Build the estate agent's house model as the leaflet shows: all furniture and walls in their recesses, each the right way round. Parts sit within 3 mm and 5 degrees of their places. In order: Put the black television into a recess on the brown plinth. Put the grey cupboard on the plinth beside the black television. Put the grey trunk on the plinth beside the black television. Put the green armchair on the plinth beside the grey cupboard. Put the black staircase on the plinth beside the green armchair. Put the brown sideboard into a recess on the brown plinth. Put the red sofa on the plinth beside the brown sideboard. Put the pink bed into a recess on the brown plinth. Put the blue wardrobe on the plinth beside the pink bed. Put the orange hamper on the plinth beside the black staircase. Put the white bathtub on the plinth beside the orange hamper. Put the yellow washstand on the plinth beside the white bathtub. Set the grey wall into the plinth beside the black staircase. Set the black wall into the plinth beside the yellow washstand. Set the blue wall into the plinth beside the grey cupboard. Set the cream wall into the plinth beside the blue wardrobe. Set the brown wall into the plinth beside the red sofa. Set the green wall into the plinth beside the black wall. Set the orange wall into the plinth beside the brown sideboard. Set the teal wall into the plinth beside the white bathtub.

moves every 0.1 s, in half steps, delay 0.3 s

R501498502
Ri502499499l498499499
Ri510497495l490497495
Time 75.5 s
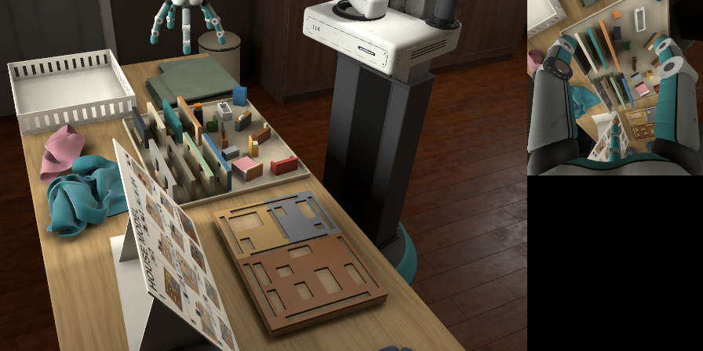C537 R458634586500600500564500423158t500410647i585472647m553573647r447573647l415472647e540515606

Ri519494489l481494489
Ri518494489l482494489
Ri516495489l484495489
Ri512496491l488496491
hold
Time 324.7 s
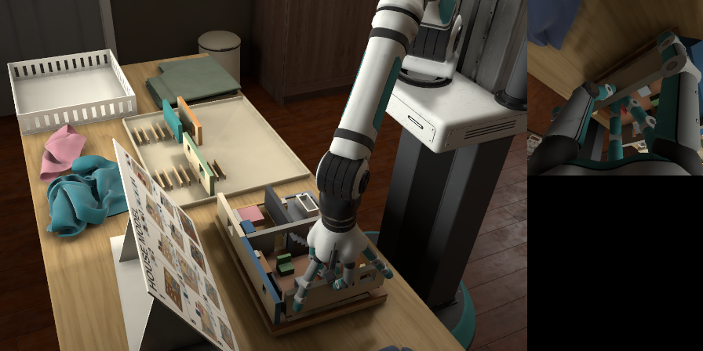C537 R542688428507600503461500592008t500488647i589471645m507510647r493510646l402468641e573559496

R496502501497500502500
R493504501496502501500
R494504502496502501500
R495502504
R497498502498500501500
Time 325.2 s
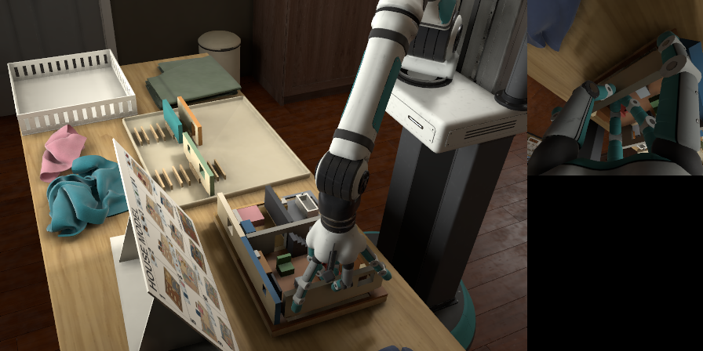C537 R541689428506600501462501592008t500488647i589471645m507510647r493510646l402468641e573559496

hold
hold
hold
R501498502
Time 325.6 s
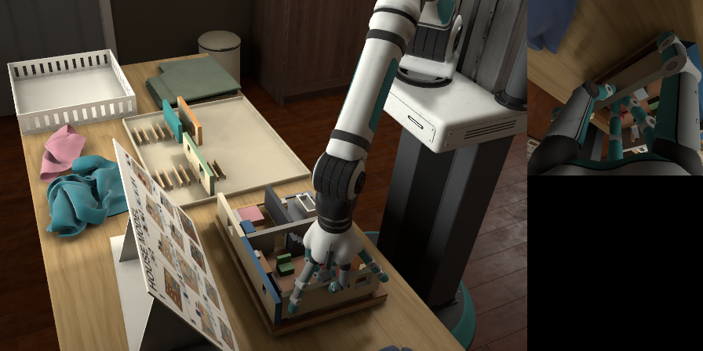C537 R540690428505600500462502593008t500488647i589471645m507510647r493510646l402468641e572559496

R501500502
hold
hold
Rt501518489m495486492r505488493
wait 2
R502496503498500504500
R504494502498500507500
hold
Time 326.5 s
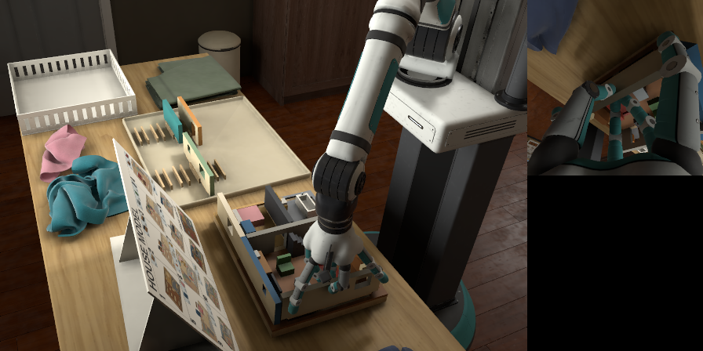C537 R540690428505600500462502593008t500488647i589471645m507510647r493510646l402468641e572560496

R501500502500500503500
R501504502
R502504503
R502502503
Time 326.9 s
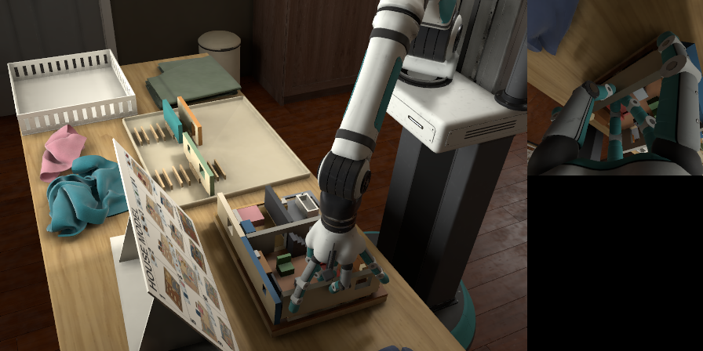C537 R540690428502600499462502593008t500488647i589471645m507510647r493510646l402468641e574559497

R502500503499500498500
R501502502501500494500
R498502501
R497504502502500496500
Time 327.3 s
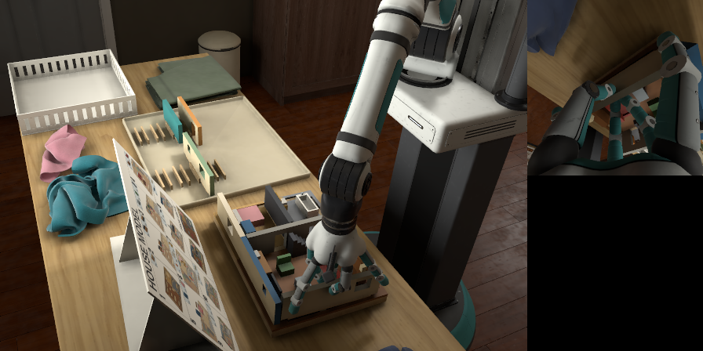C537 R541691428502600499462502593008t500488647i589471645m507510647r493510646l402468641e573559496

R498502501
hold
hold
R500502503t501514492m496489494r504491495
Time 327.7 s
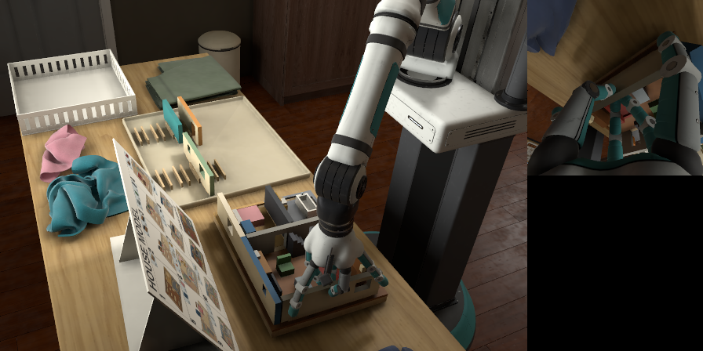C537 R540692428505600500462502593008t500488647i589471645m507510647r493510646l402468641e572561495

Rt500505497m499496498r501497498
Rt500499500m501500500r500501500l499500500
R501500502m501501500
R501498502t500499500r499501500
R502494503m501501500
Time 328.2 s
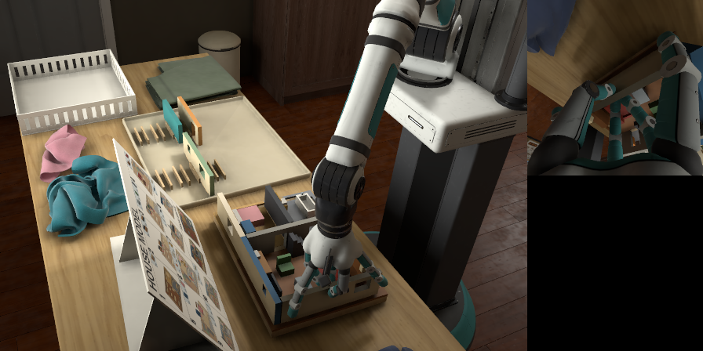C537 R540692428505600500462502593010t500487647i589471645m507511647r493511647l402468641e572561495

R501492504t500498500m502502500r498502500l501500501
R500490503t500494499i508497496m505506499r496505500l495498497
R500484503i515495491m504504499l491497493
R499476506500498500500t500497500i516495490r498503500l490497492
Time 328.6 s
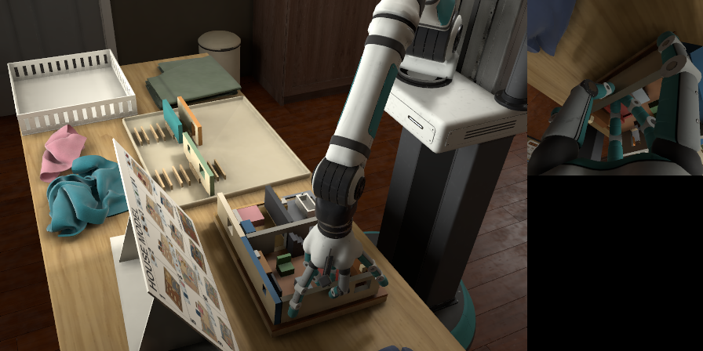C537 R540692428505600500462502593014t500485647i589471645m508512647r492512647l402468641e572561495

R494468515500494500500i514496490m501501500r499501500l493498495
R485466527498490501500i510497492
R470476549498480504500i507498494l496499497
R456492573498470504500l494498495
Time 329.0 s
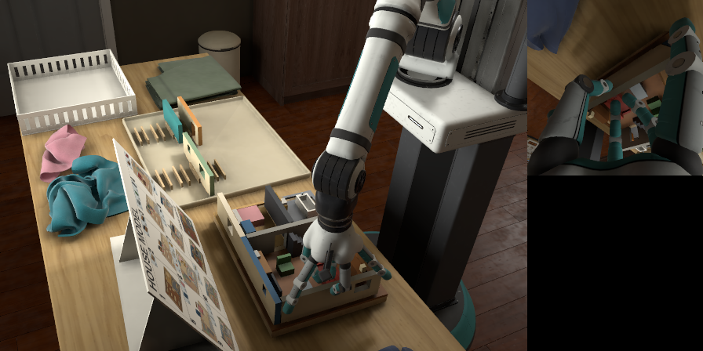C537 R539688429505600500460502592024t500480647i605466635m512516646r489516647l395466636e573558498

R444498590498464504500
R437498601498458507500
R433498606496456508500
R434498607497456505500
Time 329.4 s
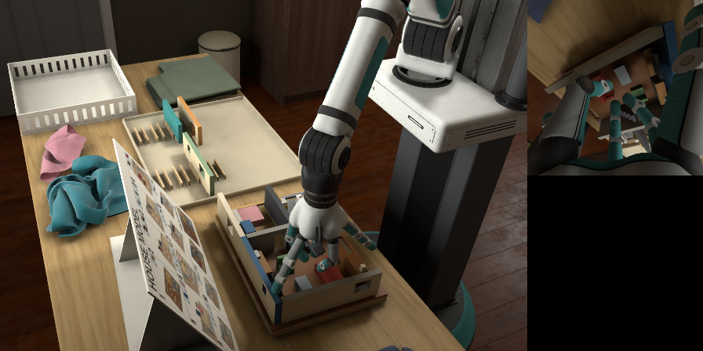C537 R530685443502600499442502582024t500480647i612464630m512516646r489516647l389464631e570552506

R433498606497456505500
R431498607495454507500
R433498609494454505500
R431498607495456504500
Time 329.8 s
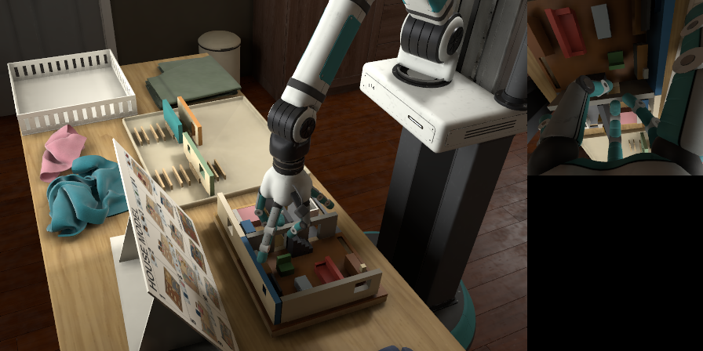C537 R515685466499600496419502558024t500480647i612464630m512516646r489516647l388463630e565547518

R431498607495456504500
R433498606495454504500
R434498607494454502500
R431498607494456502500
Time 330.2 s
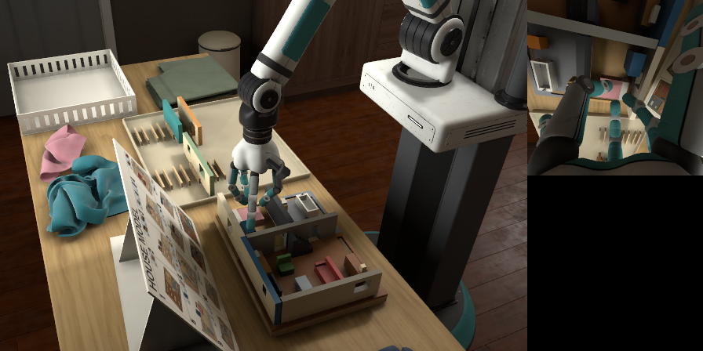C537 R499685489498599490404501527024t500480647i612464630m512516646r489516647l388463629e558545530

R430500608494456502500
R431500607494454502500
R435498602493456501500
R439498594494460499500
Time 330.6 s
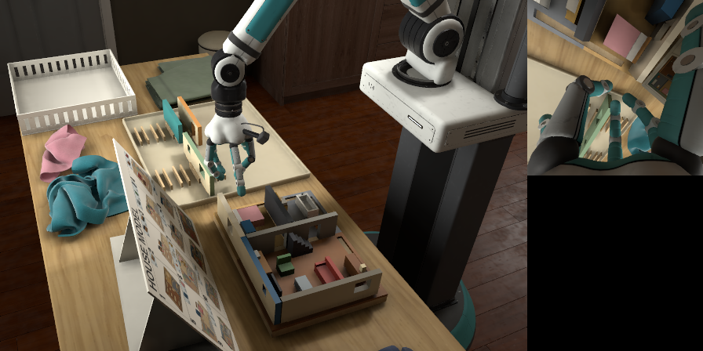C537 R484685512502599485400501493024t500480647i612464630m512516646r489516647l388463629e550548541

R451498577497468500500
R464500558497476500500
R479502534498486501500
R491506517500494500500
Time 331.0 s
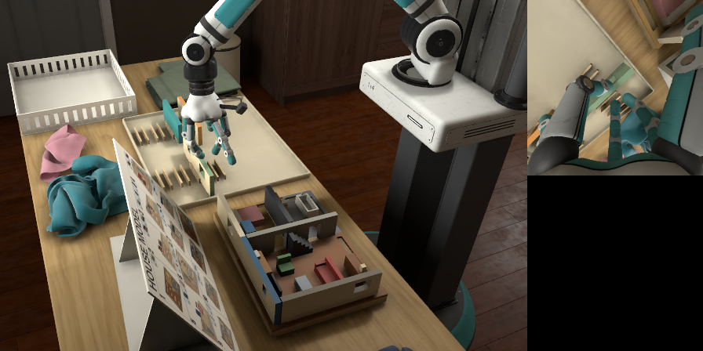C537 R470685532507598481407500464024t500480647i612464630m512516646r489516647l388463629e541554551

R499504506
hold
hold
hold
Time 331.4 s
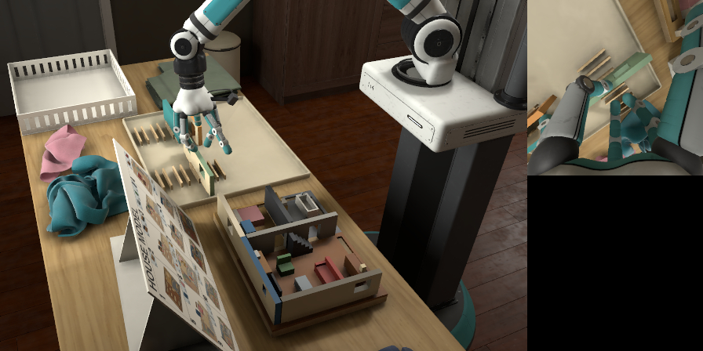C537 R467686537509598481409500458024t500480647i612464630m512516646r489516647l388463629e538557553

hold
R502498499
hold
R502498499
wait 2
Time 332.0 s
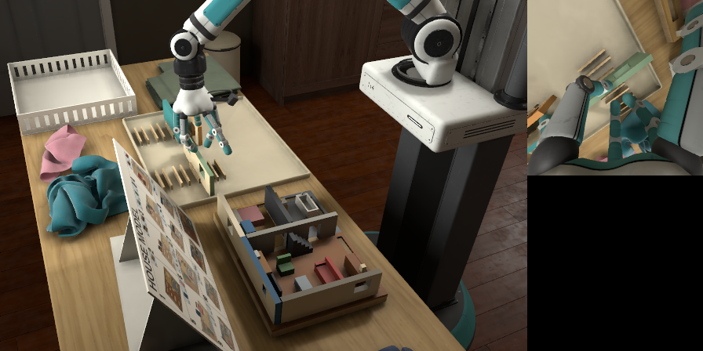C537 R467686537509598481409500458024t500480647i612464630m512516646r489516647l388463629e538557553

hold
R503504500
R502508499
R502520499
R500530500500498503500
R500534500
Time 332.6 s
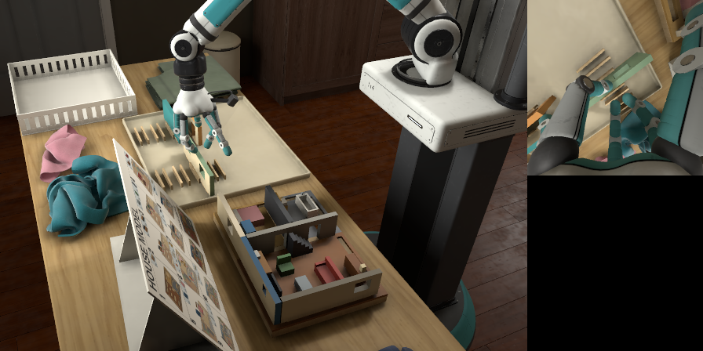C537 R467687536509598481409500458024t500480647i612464630m512516646r489516647l388463629e538557553

R501530502500500500500
R501522502
R501512502
R503504500
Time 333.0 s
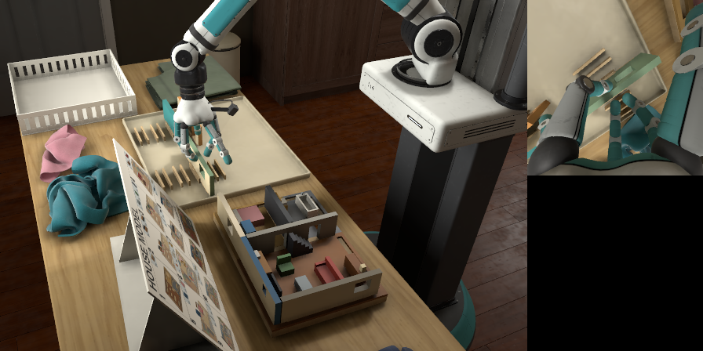C537 R467694536509598481410500457024t500480647i612464630m512516646r489516647l388463629e535561553

hold
hold
Rt500504500m498498500r502497500
Rt500506500m497497500r503496500
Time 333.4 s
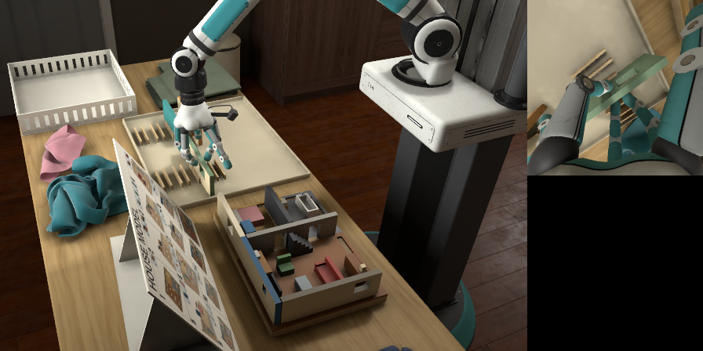C537 R467696536509598481410500457024t500480647i612464630m512516646r489516647l388463629e534562553

Rm497496500r503496500
Rt500506500m497496500r503495500
Rt500506500m497496500r503495500
Rt500501500m497496500r502497500
Rt500505497m499497498r502496497
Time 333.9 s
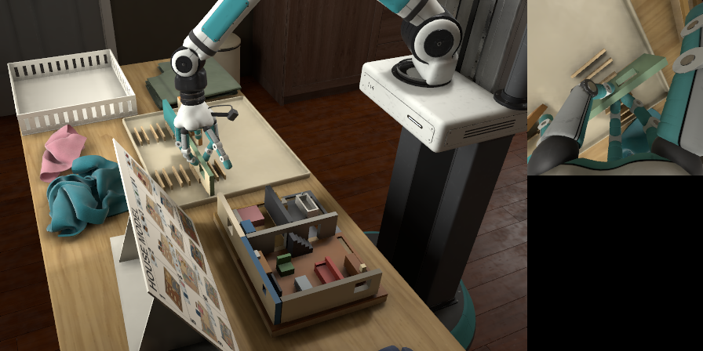C537 R467696536509598481410500457014t500486647i612464630m509513647r491513647l388463629e534562553

Rt500511493i496501503m496493495r505492494l503501503
Rt500517489i494502505m493490492r508488491l506502505
Rt500518489i494502505m493489492r508488491l506502505
R501492502i494502505r508488492l506502505
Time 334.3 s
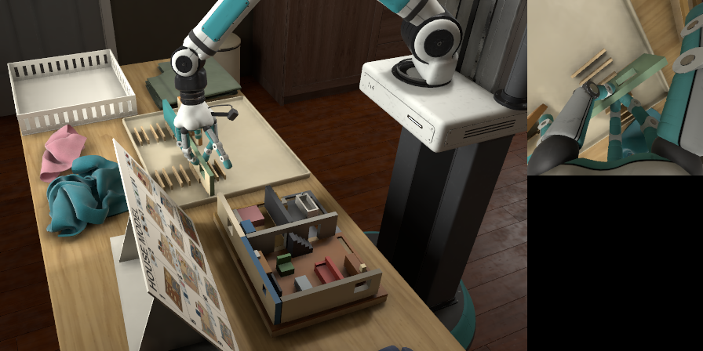C537 R467696536509598481410500457011t500487647i611464630m508511646r493511647l388463630e534562553

R501484502t500516490i494502505m494489493l506502505
R503464500i494502504r507487492l506502505
R503436500i494502504l506502504
R506416498500506500500i493502504
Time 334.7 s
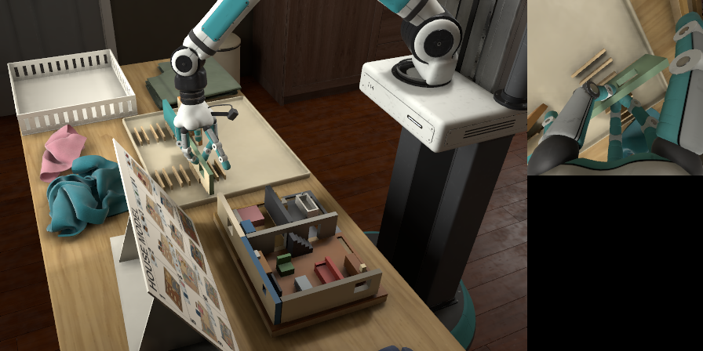C537 R467695536509598481410500457009t500489646i604466636m507511646r493511646l395466636e534561553

R514412492500514500500i493502504
R526428482500528500500i493502504l504502503
R542452472500546500500i494502503l506502503
R556474464499562498500i495502503l505502503
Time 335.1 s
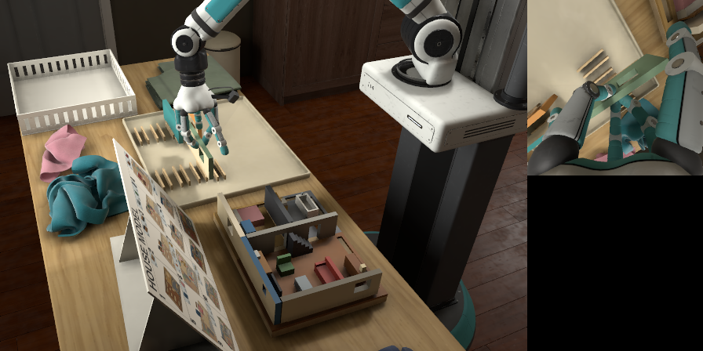C537 R469679535507598481408499462009t500488646i596469641m507511646r493511646l401468640e543552553

R562488456499572498500
R567496453500576500500m495488493r506487492l503501501
R570498453500578500500
R567498455499574498500
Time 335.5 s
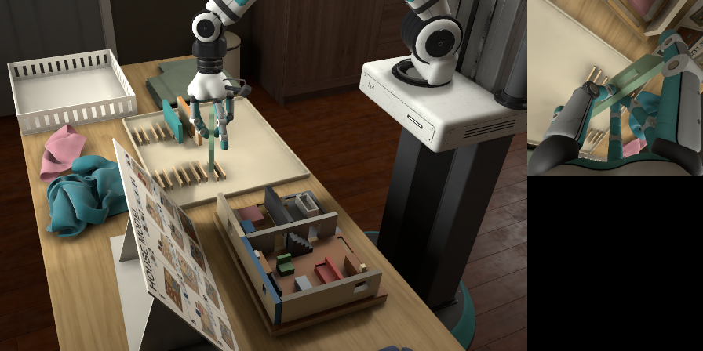C537 R479672528499598479400500505009t500488646i590471645m507511646r493511646l406470643e555542551

R559498459499568498500l502500501
R553498464500562500500
R548498467498556501500
R547498469497552500500
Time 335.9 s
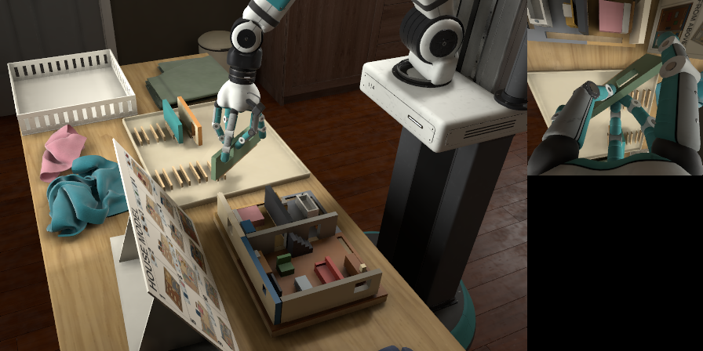C537 R493672517488598483418500557009t500488647i589471645m507511646r493511646l410471644e567536547

R542502472499548498500
R534508476499540498500
R526520482499532498500
R515538490500518500500
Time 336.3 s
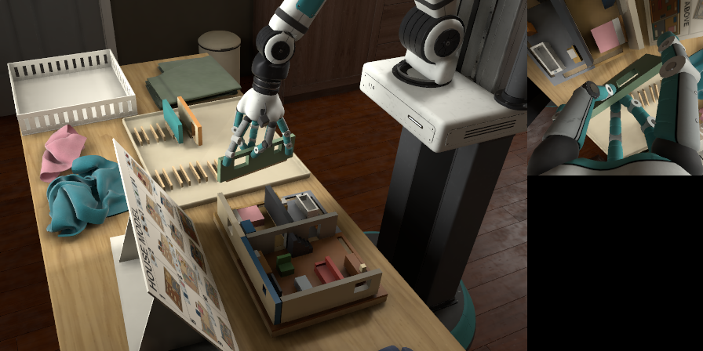C537 R503672510482598489447500585009t500488647i589471645m507511646r493511646l411471645e575533544

R507552499500508500500
R504554502r506486491
R501548502
R501530502
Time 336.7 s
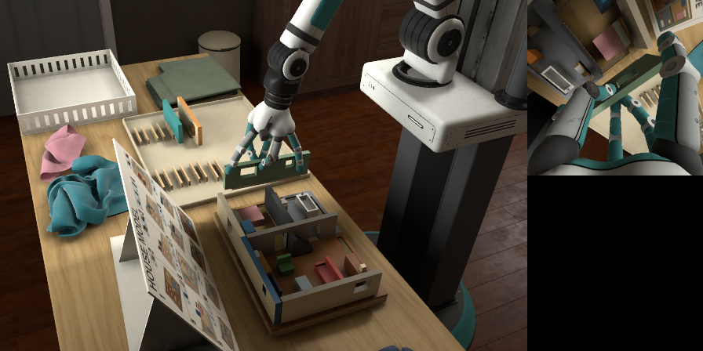C537 R507681508480598492461500592009t500488647i589471645m507511646r493511646l411471645e571536540

R502512503
R501502504
hold
hold
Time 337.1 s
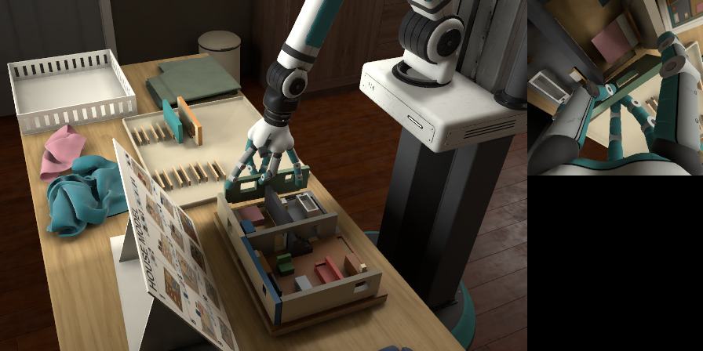C537 R507688508481598492461500592009t500488647i589471645m507511646r493511646l411471645e565539537

R501498502
hold
R502498499m496488493r505486492
R501500494
R500502490500500497500
R499504488
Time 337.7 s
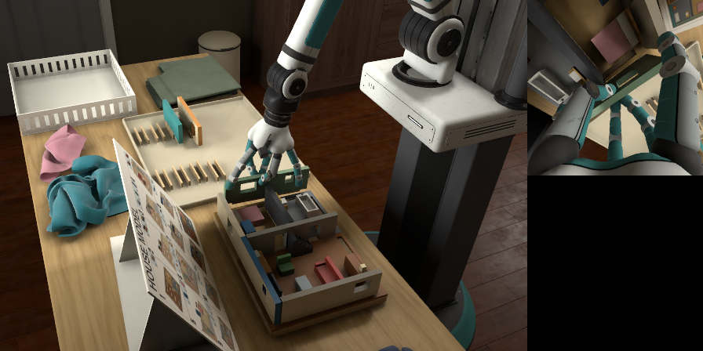C537 R507688508481598492461500592009t500488647i589471645m507511646r493511646l411471645e565539537

R497504487499500498500
R500504490
R501502494499498498500
hold
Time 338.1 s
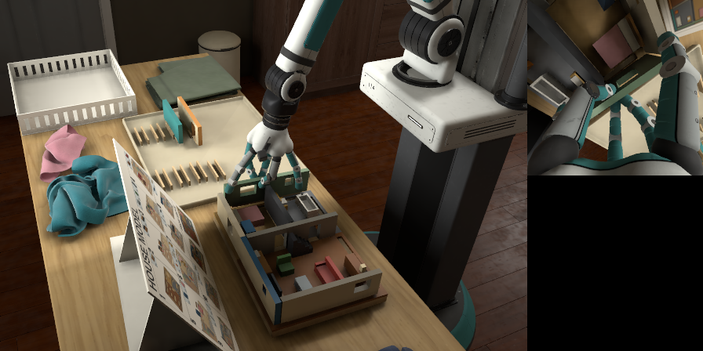C537 R506689505482598492461500592009t500488647i589471645m507511646r493511646l411471645e563540535

R501498502500500500500
hold
hold
hold
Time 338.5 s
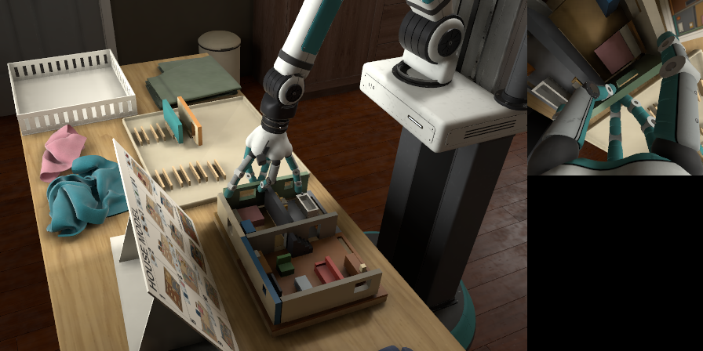C537 R506690503483598491460501592009t500488647i589471645m507511646r493511646l411471645e563541534

R500500503
Rr504485492
hold
R501498502
hold
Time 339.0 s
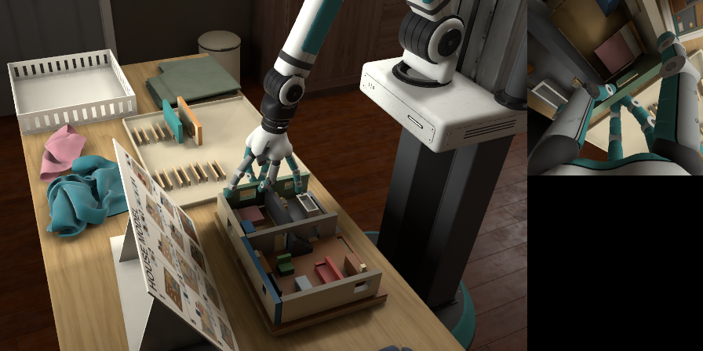C537 R506690503483598492461501592009t500488647i589471645m507511646r493511646l411471645e562541534

Rm497488494
R501494502498500501500
R504492502498500504500
R502496503498500504500
R501500502
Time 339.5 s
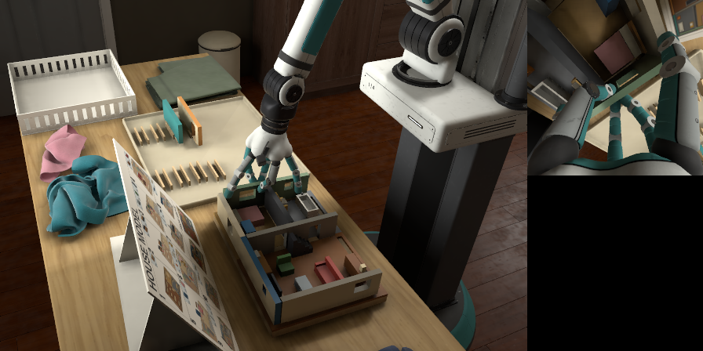C537 R506690503482598491461501592009t500488647i589471645m507511646r493510646l411471645e563541534

R501504502
R501504502
R502502503
R502502503500500497500
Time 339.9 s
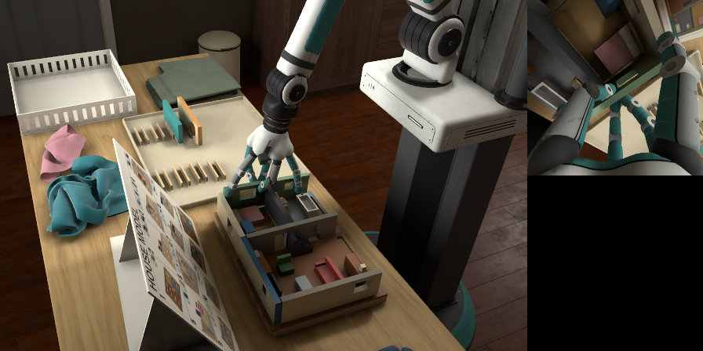C537 R506690503481598490461501592009t500488647i589471645m507511646r493510646l411471645e563541534

R502502503501500494500
R498504501501500494500
R498504501502500496500
R498504501
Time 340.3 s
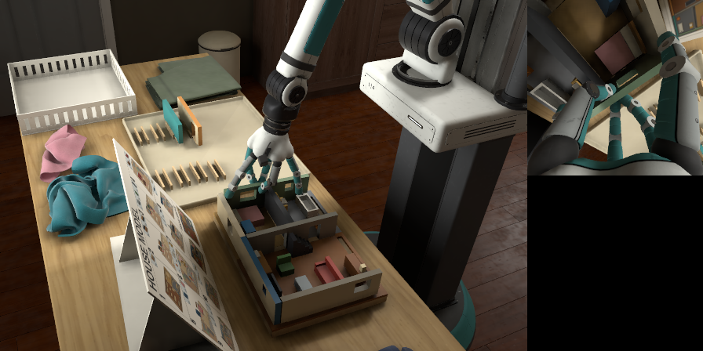C537 R506691503482598491460501592009t500488647i589471645m507511646r493510646l411471645e562541534

hold
hold
R500502503t500513493m497491496r504489494
Rt500504498m499497499r501496498
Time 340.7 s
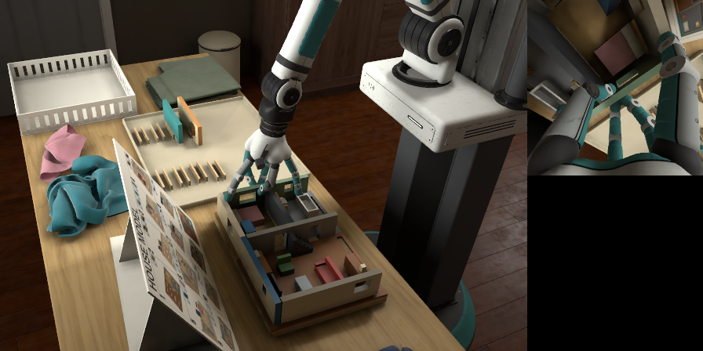C537 R506692503484598492461501592009t500488647i589471645m507511646r493510646l411471645e561542533

Rt500499500m500501500r500501500
R501500502m501501500r499501500
R501498502
R501496502t500500499m501501500r499501500
R501492502t500497499m502502499r498502499
R501490502t500493499i508497496m505505499r496505499l492498496
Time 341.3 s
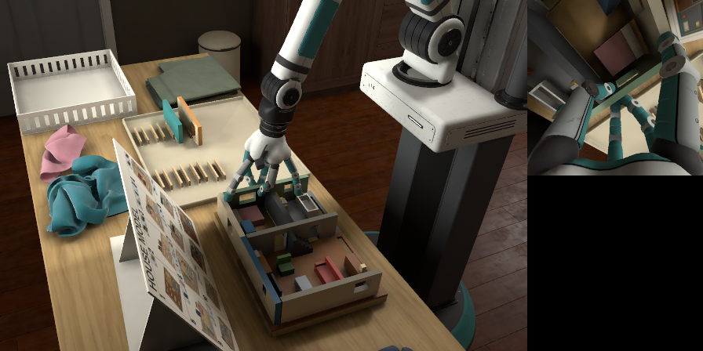C537 R506693503484598492461501592012t500486647i589471645m508512646r492512647l411471645e561543533

R502486503i515495491m504504500r496504500l487496492
R501478504t500497500i515495491r498503501l485495491
R496462508500502500500i513496491m500500501r499501501l487496491
R492452516500508497500i510497492l489496491
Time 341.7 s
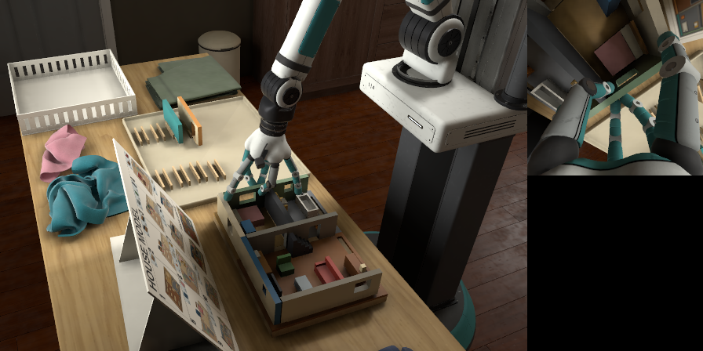C537 R506691503484598492461501592020t500481646i593470643m510515645r490515646l407470644e562542534

R483464534500516497500l493498493
R471482553500524497500i504498496l495498495
R458494576500534497500i503499497
R450496592502544496500i503499497
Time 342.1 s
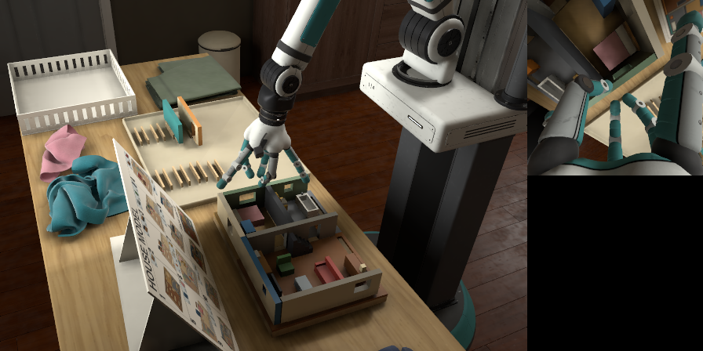C537 R505683505485599493464502593024t500480646i609465633m512516646r488517647l391465633e566538538

R445498602502548496500
R442498604501550494500i503499497l499500500
R440498605501550494500
R441498607501550494500
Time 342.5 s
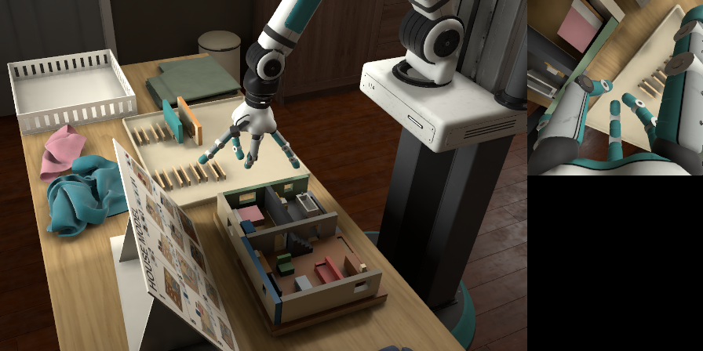C537 R495682523486599497492502600024t500480646i611464631m511516646r488517647l388463629e562539545

R443498606501550494500
R442498604499550496500
R442500604499550496500
R443500606499550496500
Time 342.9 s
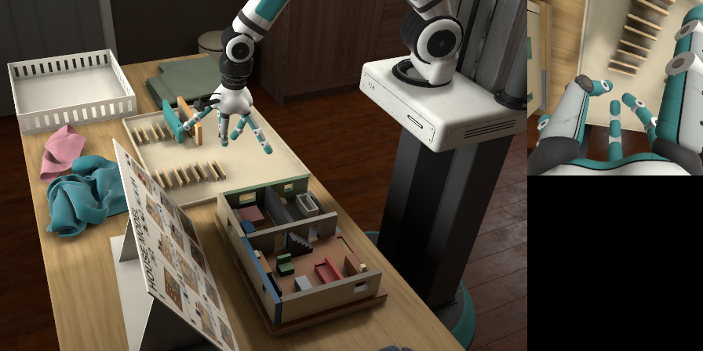C537 R482682546491600501530502595024t500480646i611464631m511516646r488517647l387463629e553543553

R443498606499550496500
R442498604499550496500
R445498599498546497500
R451500589499542498500
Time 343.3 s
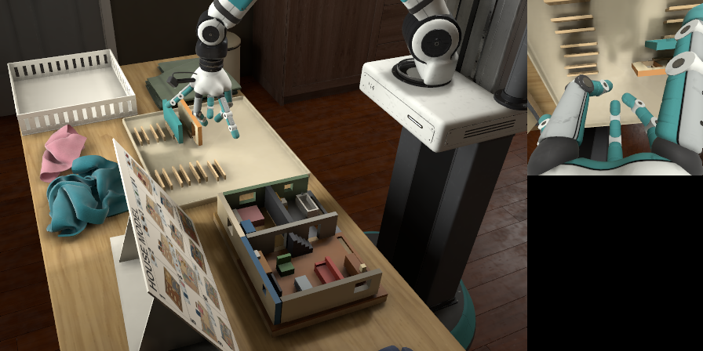C537 R469682569496600502563501577024t500480646i611464631m511516646r488517647l387463629e544551563

R461506574499534498500
R472514552497526500500
R485516530498516501500
R493512513501506502500
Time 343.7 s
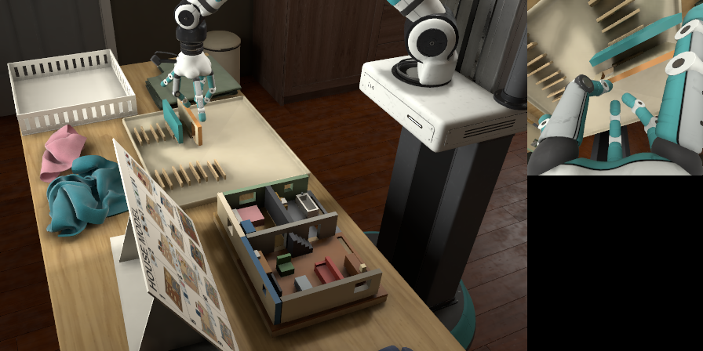C537 R457682589500600501586500551024t500480646i611464631m511516646r488517647l387463629e537560572

R498506504
hold
hold
hold
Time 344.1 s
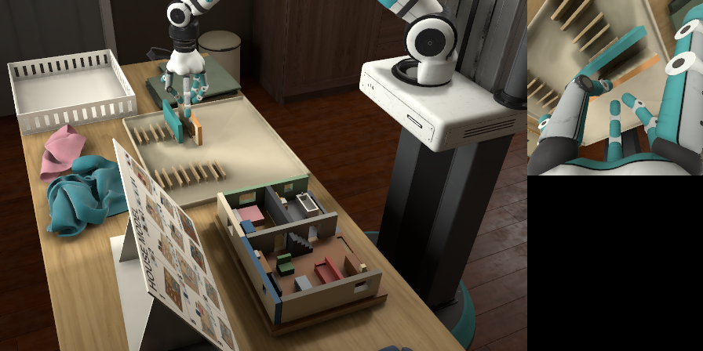C537 R453686595500600500591500542024t500480646i611464631m511516646r488517647l387463629e534564575

hold
R503500498
R504506499
R504518499
R503530500
R503534500
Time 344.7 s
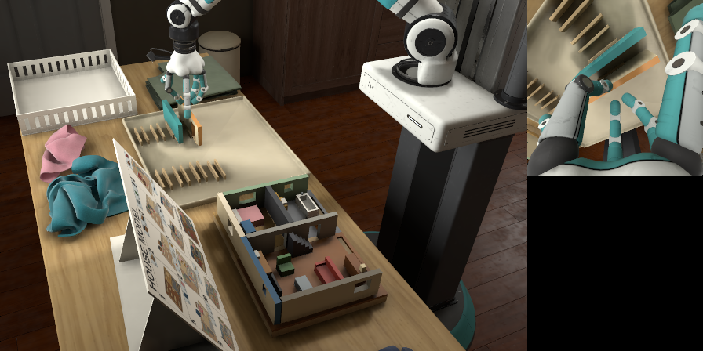C537 R453686595499600500590501543024t500480646i611464631m511516646r488517647l387463629e534564575

R503532500
R502520499
R502510499
hold
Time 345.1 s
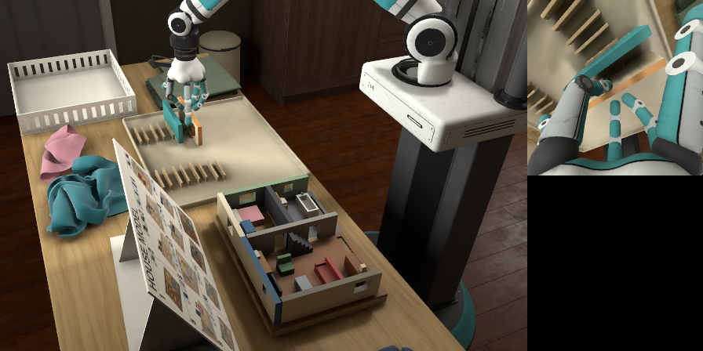C537 R454693595500600500590500543024t500480646i611464631m511516646r488517647l387463629e532568576

R503500500
hold
hold
Rt500503500i501499498m498498500r502497500
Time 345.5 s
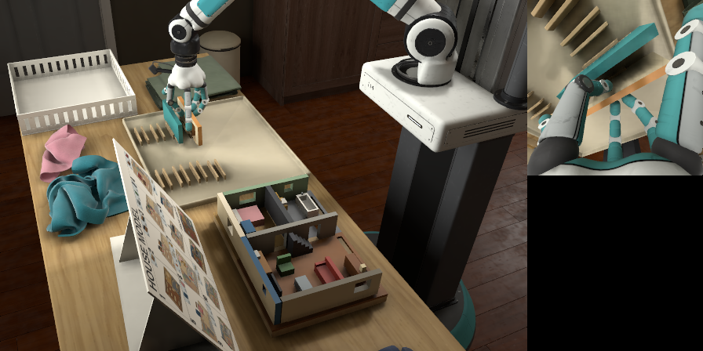C537 R454696595500600500590500543024t500480646i611464631m511516646r488517647l387463629e531569576

Rt500504500m498496500r503496500
Rt500504500m497496500r503495500
Rt500504500m497496500r503495499
Rt500504500m497496500r503495499
Rt500504500i504499496m497496500r503496500
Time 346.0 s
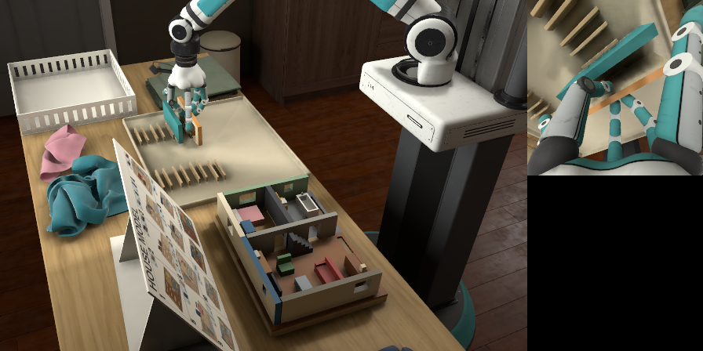C537 R454696595500600500590500543017t500484646i609464633m510513647r490513647l387463629e531569576

Rt500501500m500499500r501499500
Rt500506496i503499497m497495496r503495496l501501501
Rt500512492i500501500m494491493r506491493l504501504
Rt500516490i497501503m492488491r508488491l506502506
R502492499i495502504l506502505
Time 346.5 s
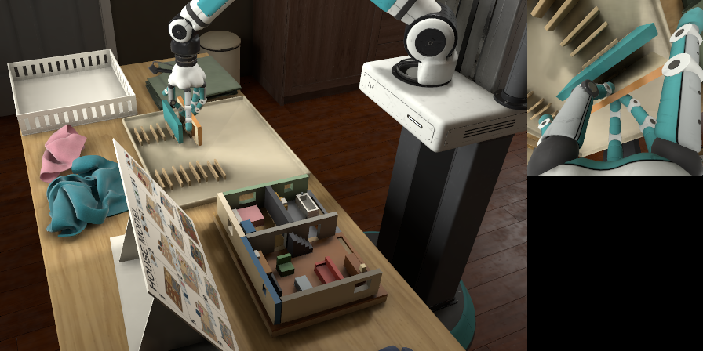C537 R454696595500600500590501543011t500485647i608464633m508511647r492511647l387463629e531569576

R502484499i496501503l507502505
R502464499i496501503l506502505
R503438498i495501503l503501502
R511416489500492500500
